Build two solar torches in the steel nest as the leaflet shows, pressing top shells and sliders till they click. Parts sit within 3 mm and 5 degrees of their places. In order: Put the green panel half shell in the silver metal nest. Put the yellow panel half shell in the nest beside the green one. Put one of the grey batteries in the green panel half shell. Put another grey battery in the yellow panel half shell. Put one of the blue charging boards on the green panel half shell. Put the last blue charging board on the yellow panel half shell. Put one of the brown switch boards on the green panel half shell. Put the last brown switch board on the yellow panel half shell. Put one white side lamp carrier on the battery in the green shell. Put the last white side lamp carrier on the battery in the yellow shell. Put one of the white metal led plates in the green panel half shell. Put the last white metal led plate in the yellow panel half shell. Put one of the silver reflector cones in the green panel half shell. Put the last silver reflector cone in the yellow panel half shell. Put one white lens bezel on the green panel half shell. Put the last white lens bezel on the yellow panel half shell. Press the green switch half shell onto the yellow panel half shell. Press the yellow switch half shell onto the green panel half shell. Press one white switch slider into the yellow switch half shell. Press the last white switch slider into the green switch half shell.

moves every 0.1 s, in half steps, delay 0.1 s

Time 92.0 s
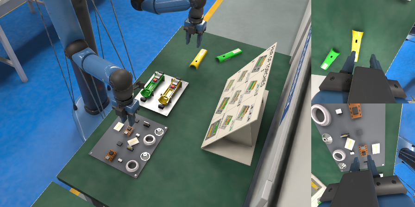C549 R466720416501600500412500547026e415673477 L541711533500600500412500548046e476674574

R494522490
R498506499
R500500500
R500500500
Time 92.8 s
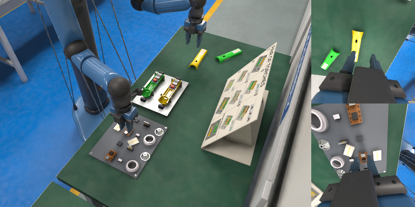C549 R466727416500600500412500547026e415673477 L541711533500600500412500548046e476674574

R503524504
R499514502
R499504502
hold
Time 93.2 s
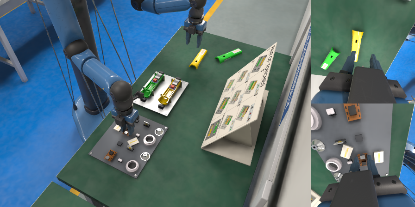C549 R466730417500600500412500547026e415673478 L541711533500600500412500548046e476674574

hold
R500500500500500500484
hold
hold
hold
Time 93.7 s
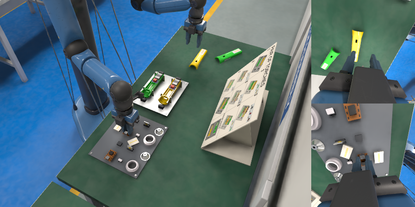C549 R466730417500600500412500547013e415673478 L541711533500600500412500548046e476674574

R500498500500500500495
hold
R500484500
R500460500
R502442505
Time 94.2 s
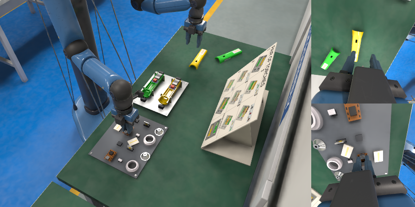C549 R466727417500600500412500547013e415673478 L541711533500600500412500548046e476674574

R505434518
R516446541
R525472572
R532492594
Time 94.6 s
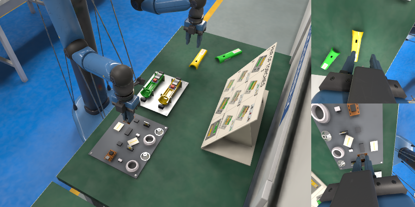C549 R469715423500600500412500547013e415673479 L541711533500600500412500548046e476674574

R538502601
R539506602501502498500
R537506603
R535506602
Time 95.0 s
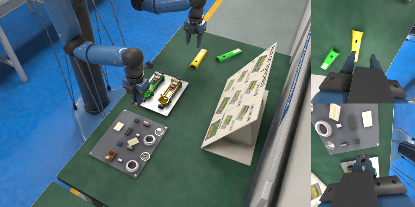C549 R477716445500600499412500548013e412675487 L541711533500600500412500548046e476674574

R537506598
R533506587
R525504568
R516504541
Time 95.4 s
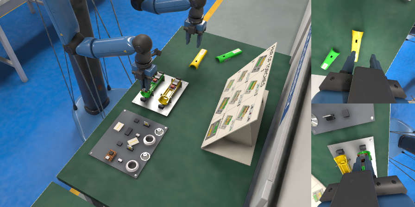C549 R485717467500600499412501548013e410675491 L541711533500600500412500548046e476674574

R507502517
hold
hold
R507510512496500503500
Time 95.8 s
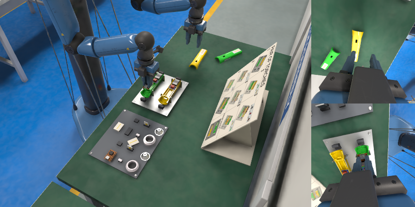C549 R486717469500600500412501548013e410675491 L541711533500600500412500548046e476674574

R515518525491500505500
R513520524491500505500
R508520515494500504500
R505516507
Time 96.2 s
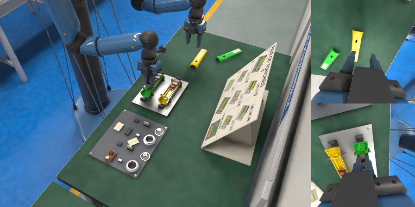C549 R488722474497600494412500548013e412675491 L541711533500600500412500548046e476674574

R503512504
R501508503
R500504504
R501504503506500496500
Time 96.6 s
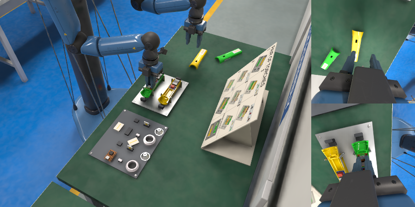C549 R489724474497600494412500548013e413675492 L541711533500600500412500548046e476674574

R500504500512500493500
R499502497
R499502497503500499500
hold
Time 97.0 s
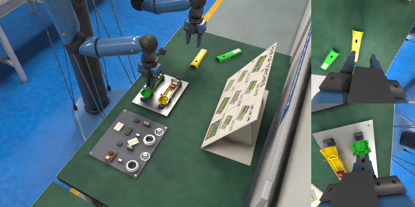C549 R489724474500600500412500548013e411675491 L541711533500600500412500548046e476674574

hold
R499500502500500500513
hold
hold
hold
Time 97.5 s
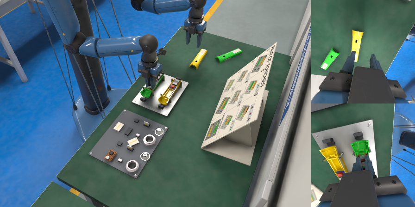C549 R489724474500600500412500548026e411675491 L541711533500600500412500548046e476674574

R497486496
R495460491
R489452472
R475464441
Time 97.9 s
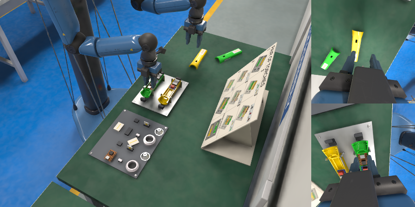C549 R488720474500600500412500548026e411675491 L541711533500600500412500548046e476674574

R463482417
R457496406
R457502401
R459504402
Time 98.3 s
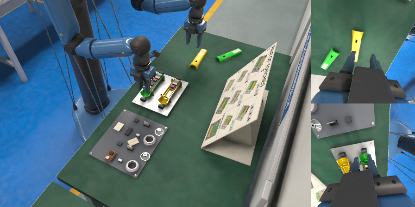C549 R481715457500600500412500548026e410675490 L541711533500600500412500548046e476674574

R459502402
R457502401
R457502401
R457504401
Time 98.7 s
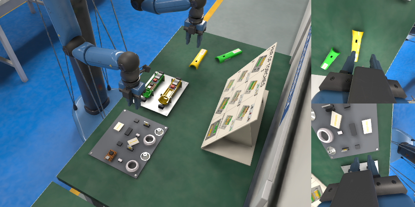C549 R472716436500600501412500548026e412675485 L541711533500600500412500548046e476674574

R458504399
R457502401497498501500
R457502401
R457502401
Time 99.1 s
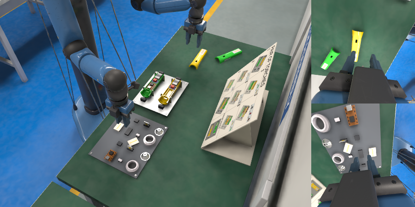C549 R462717414500600500412500548026e415673476 L541711533500600500412500548046e476674574

R459504402
R462506406
R468516424
R480530455
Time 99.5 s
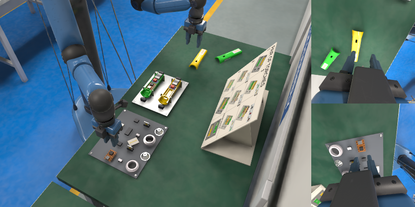C549 R452718390500600500412500548026e417668461 L541711533500600500412500548046e476674574

R492530480
hold
R500502500
hold
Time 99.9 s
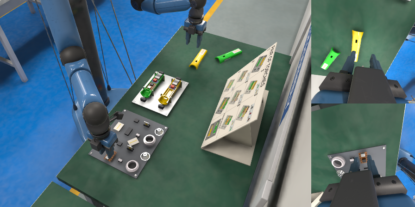C549 R450723386500600500412500547026e417668459 L541711533500600500412500548046e476674574

hold
R505516507
R507530512500502500500
R504532511
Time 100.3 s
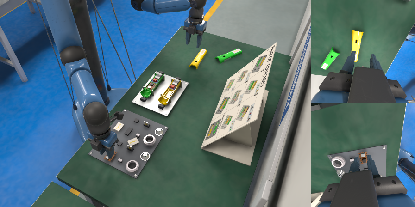C549 R451726387500600500412500548026e417668460 L541711533500600500412500548046e476674574

R502524505
R501514503
R500504500
hold
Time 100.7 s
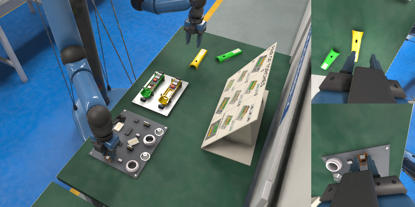C549 R451730388500600500412500548026e417668461 L541711533500600500412500548046e476674574

hold
R500498500500500500483
hold
hold
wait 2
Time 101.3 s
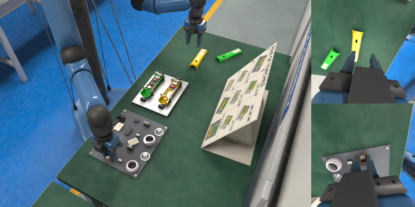C549 R451730388500600500412500548013e417668461 L541711533500600500412500548046e476674574

hold
R500496500
R500474500500500500495
R500450500
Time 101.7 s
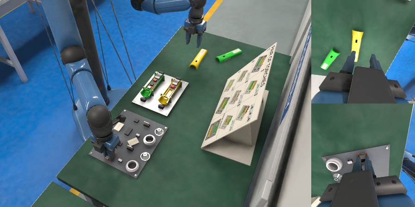C549 R451728388500600499412500548013e417668461 L541711533500600500412500548046e476674574

R505438509
R514438520
R533456545
R552478568
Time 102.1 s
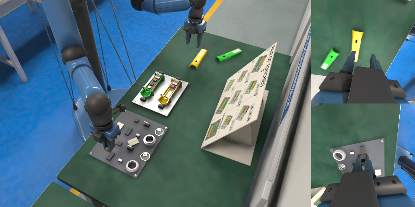C549 R453716391500600499412501548013e417669462 L541711533500600500412500548046e476674574

R561494579
R564502583
R565504585
R563504584
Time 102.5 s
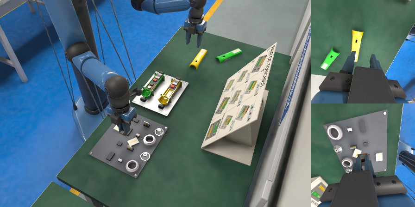C549 R469715411499600499412500548013e419671472 L541711533500600500412500548046e476674574

R563504584
R563504584
R564502583
R566502584
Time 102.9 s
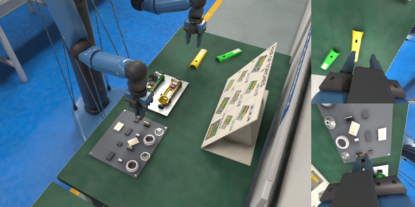C549 R481716428499600499412500548013e421672477 L541711533500600500412500548046e476674574

R566504584
R564504583
R562502582
R560502578
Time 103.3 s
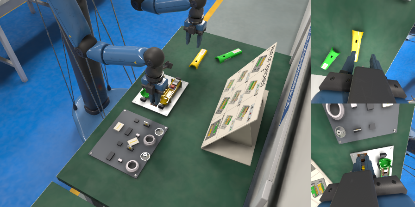C549 R496717446499600499412500548013e425672481 L541711533500600500412500548046e476674574

R548502561
R534502544
R518500522
R505498507
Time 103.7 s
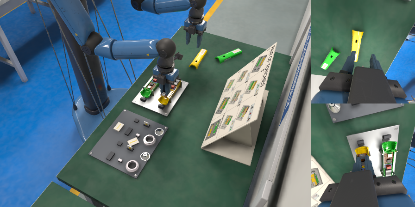C549 R506717459500600499412500548013e431670484 L541711533500600500412500548046e476674574

hold
hold
R505510512496500503500
R513518524491500505500
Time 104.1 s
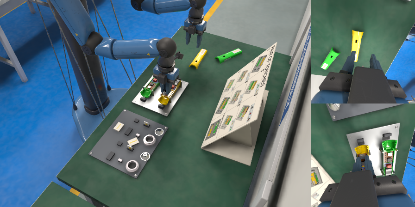C549 R506718460499600499412500548013e431670484 L541711533500600500412500548046e476674574

R513520524491500505500
R507520517494500504500
R503516508
R501514503
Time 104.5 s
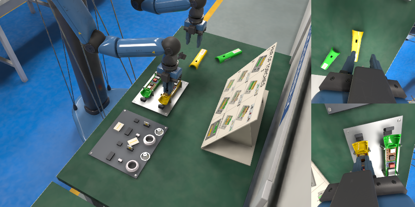C549 R508722464496600493412500548013e433670486 L541711533500600500412500548046e476674574

R501508503
R502504505501500498500
R501504503506500496500
R500504500512500493500
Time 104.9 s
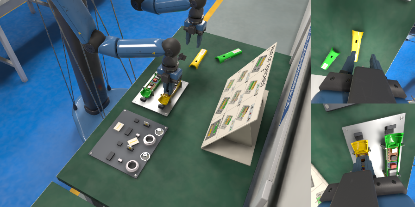C549 R509724464498600496412500548013e433670486 L541711533500600500412500548046e476674574

R499504497
R499502497503500499500
hold
hold
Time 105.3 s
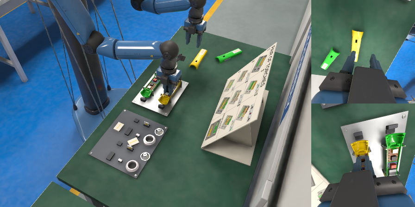C549 R509724464500600500412500548013e432670485 L541711533500600500412500548046e476674574

R500502500500500500527
hold
hold
hold
hold
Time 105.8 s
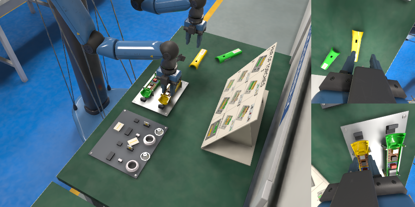C549 R509724464500600500412500548040e432670485 L541711533500600500412500548046e476674574

hold
R497494501
R495472497
R487452489
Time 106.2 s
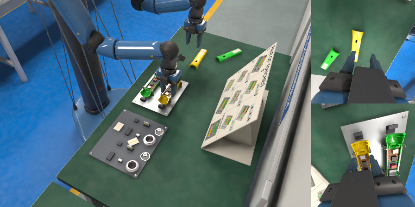C549 R509724464500600500412500548040e432670485 L541711533500600500412500548046e476674574

R464458469
R438476450
R423490438
R419500434
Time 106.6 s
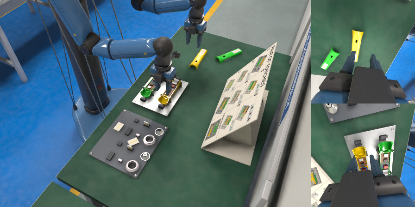C549 R499715456500600500412500548040e424672484 L541711533500600500412500548046e476674574

R417504433
R419504434
R419504434
R419504434
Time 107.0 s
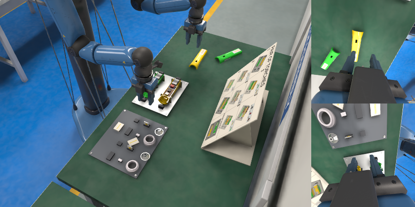C549 R480716441501600500412500548040e414674485 L541711533500600500412500548046e476674574

R418504431
R418506431
R423512435
R432520444
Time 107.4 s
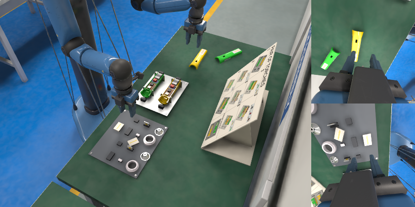C549 R464717428501600500412500548040e410675485 L541711533500600500412500548046e476674574

R458532464
R481540484
R495528496
hold
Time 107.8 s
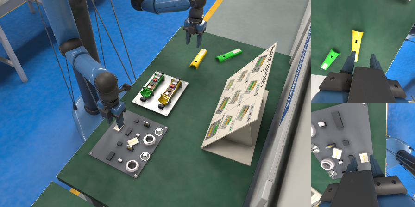C549 R454724420500600500412500548040e408675484 L541711533500600500412500548046e476674574

hold
hold
R502520505
R505538512
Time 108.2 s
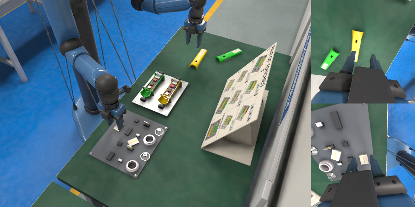C549 R454725420500600500412500548040e408675485 L541711533500600500412500548046e476674574

R505536509
R503528504
R501516503
R499504502
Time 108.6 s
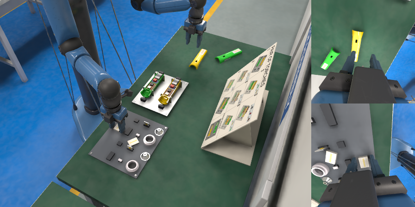C549 R455733421500600500412500548040e408675486 L541711533500600500412500548046e476674574

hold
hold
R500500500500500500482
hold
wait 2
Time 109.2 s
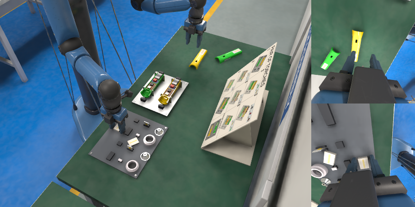C549 R455733421500600500412500548040e408675486 L541711533500600500412500548046e476674574

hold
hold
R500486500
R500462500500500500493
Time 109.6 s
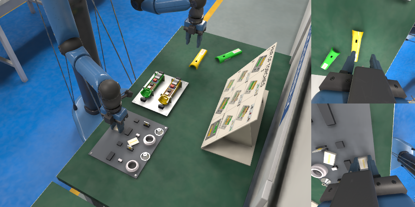C549 R455733421500600500412500548027e408675486 L541711533500600500412500548046e476674574

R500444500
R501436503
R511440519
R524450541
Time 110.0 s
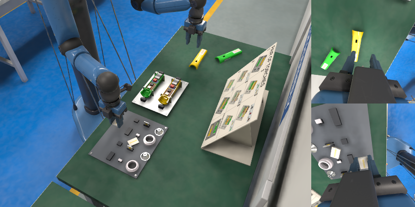C549 R455722421500600500412500548028e408675485 L541711533500600500412500548046e476674574

R539468561
R549490577502500501504
R554502586
R554504589
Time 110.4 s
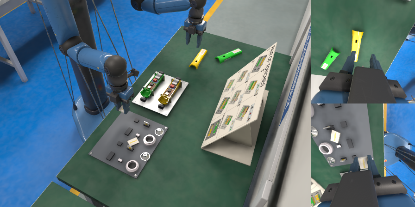C549 R465715436499600500412499548027e407675489 L541711533500600500412500548046e476674574

R554504589
R554506589
R554506589
R554506589
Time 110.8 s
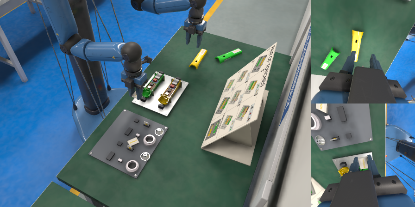C549 R477716456499600500412499548027e408675491 L541711533500600500412500548046e476674574

R555506587
R554504585
R548502575
R536504558501500498500
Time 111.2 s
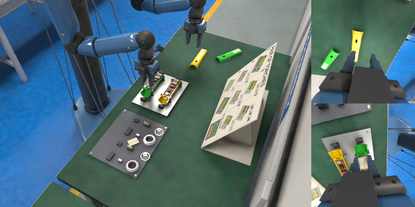C549 R487717473499600500412500548027e412675491 L541711533500600500412500548046e476674574

R523502536
hold
R502500501
hold
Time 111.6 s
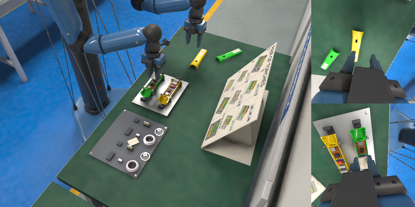C549 R493717481500600500412500548027e415675492 L541711533500600500412500548046e476674574

R500500500
R506504510504500502500
R515514523513500506500
R520520528514500507500
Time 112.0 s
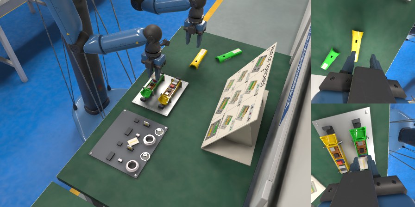C549 R494718483499600502412498548027e418674491 L541711533500600500412500548046e476674574

R516518526511500505500
R511514519
R505510509502500501500
R500506504
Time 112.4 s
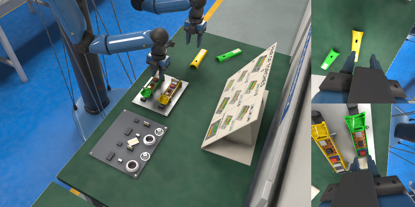C549 R497722487495599509413492548027e421674491 L541711533500600500412500548046e476674574

R497502505
R497500505498500499500
R498500504493500496500
R499500502489500495500
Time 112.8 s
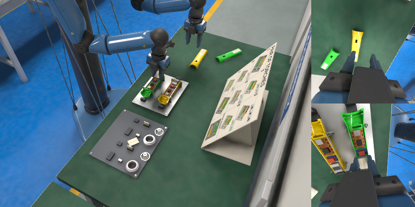C549 R497723489496600508413492548027e420674492 L541711533500600500412500548046e476674574

R500502500489500495500
R498504499491500496500
R498506499495500496500
R501506498496500498500
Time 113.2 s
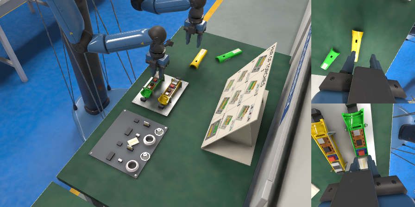C549 R496724489499600501412499548027e417674493 L541711533500600500412500548046e476674574

hold
R500500500
hold
hold
R500500500500500500528
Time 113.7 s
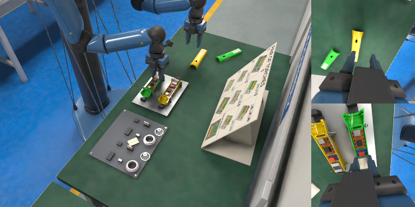C549 R497724489500600500412500548027e417674493 L541711533500600500412500548046e476674574

hold
hold
hold
hold
hold
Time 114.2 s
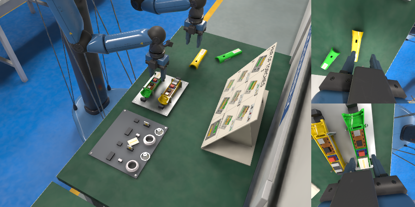C549 R497724488500600500412500548055e417674493 L541711533500600500412500548046e476674574

R499486497
R497462492500498500500
R491454473500494500500
R483466443500488500500
